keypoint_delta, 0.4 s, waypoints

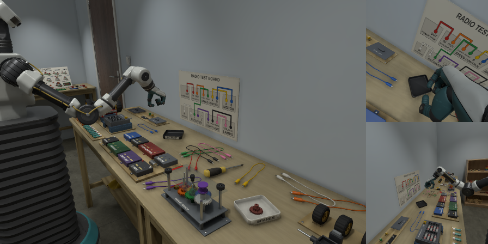R -159 332 1309, -13 98 16, 78 0 63, 8, tips 17 30 107, 18 63 108, 6 44 74, -10 40 66, -22 39 60. Base. Camera 533, -1 31 95, 100 3 0

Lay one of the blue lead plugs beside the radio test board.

R501500498503500504496500498t500500500i500500501m500500500r500500500l500500500 B526585488
